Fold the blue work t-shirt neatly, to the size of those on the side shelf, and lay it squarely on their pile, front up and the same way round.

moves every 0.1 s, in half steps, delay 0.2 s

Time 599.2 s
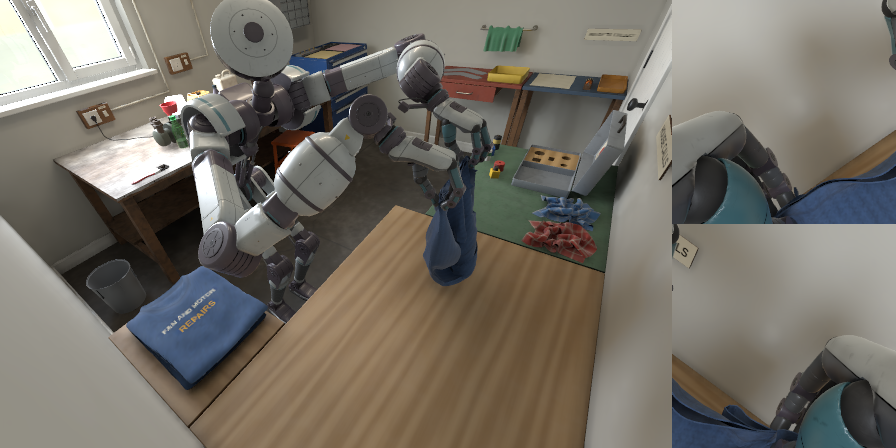C540 R555616397525596486583471452002t522548651i530571653m506571653e427633383 L584615440523596482427529562005t522452651i530428653m506426654e566576581

R506548502493502488500e473536499 L508546500490504491500e505530518
R495552503493500488500 L495550503490502491500e504532514
R492552506494500490500 L491554504492500492500e506536510
R493544504496500493500 L493544504493500494500e504530507
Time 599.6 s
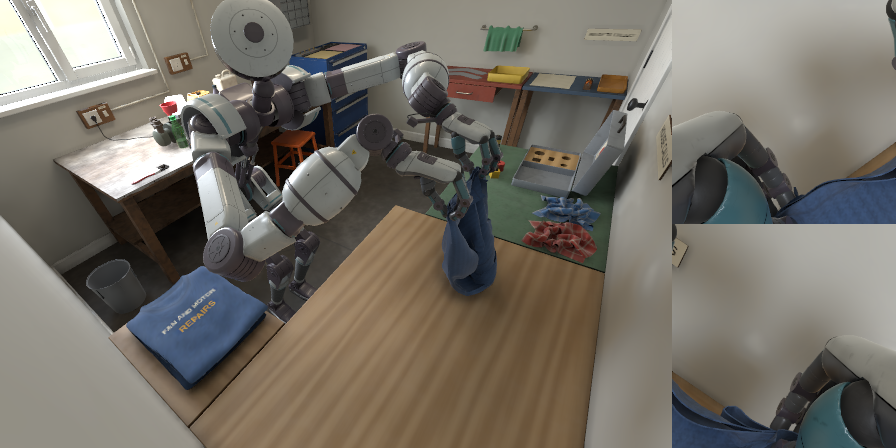C540 R559625397531593481579463451002t522549651i530571653m506571653e427639385 L590624439527593476431537562005t522452651i530428653m506426654e567582584

R493534504497500495500 L493532504495500496500e503522511
R495520503 L496518505497500497500
hold
hold
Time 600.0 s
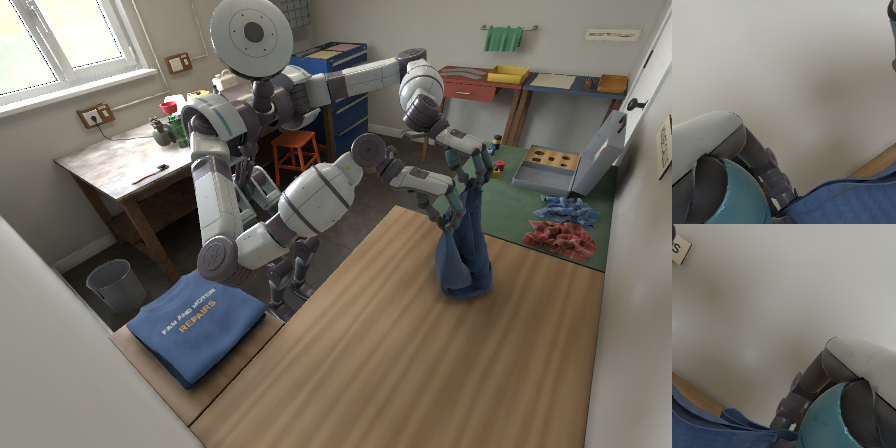C540 R558633397536591478577458452002t522549651i530571653m506571653e421646385 L589632439531591472432542560005t522452651i530428653m506426654e568589586

hold
hold
hold
hold
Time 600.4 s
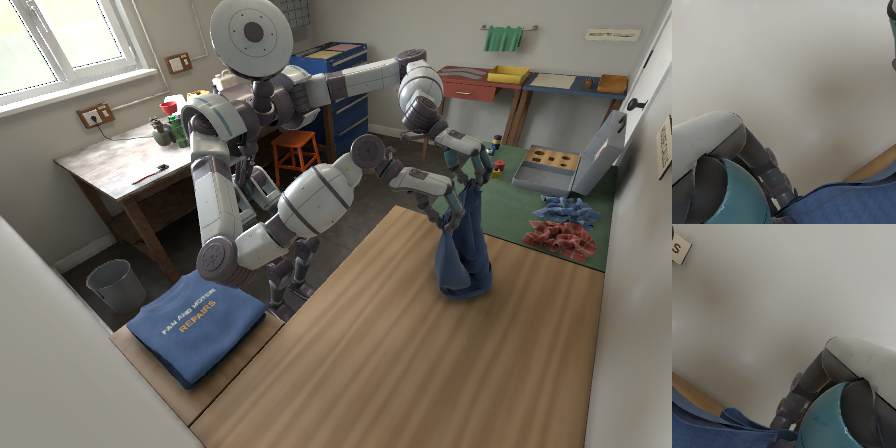C540 R558633398536591478577458452002t522549651i530571653m506571653e420646385 L589632439532591472433543560005t522452651i530428653m506426654e568589587

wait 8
R495510505499500498500 L495508503
R487520509 L488520507499500498500
R480532513497500497500 L479532515497500497500
R474540518497500495500 L474540520497500497500
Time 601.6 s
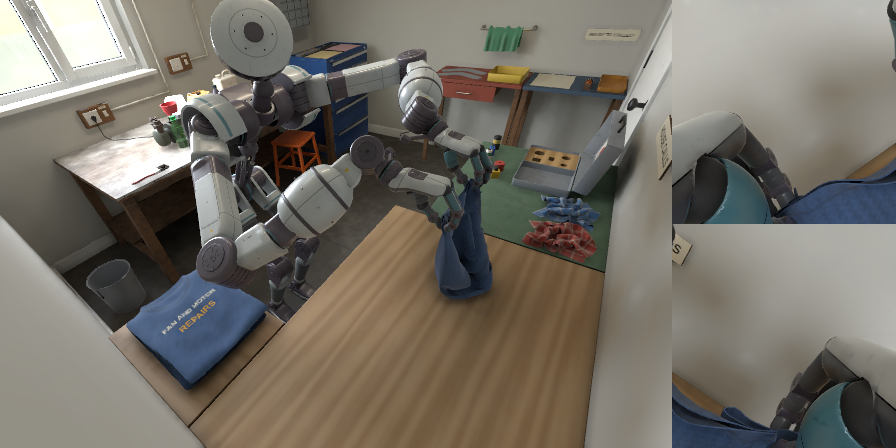C540 R557634398537590478577457453002t522549651i530571653m506571653e420647385 L588633440532590472433543560005t522452651i530428653m506426654e568589587

R468552526497500495500 L466552526495500495500e500530521
R460558530496500493500 L461558528495500495500e500530523
R456560531496500493500 L455562533495500495500e499540525
R453558533496500493500 L453556533493500494500e498540520
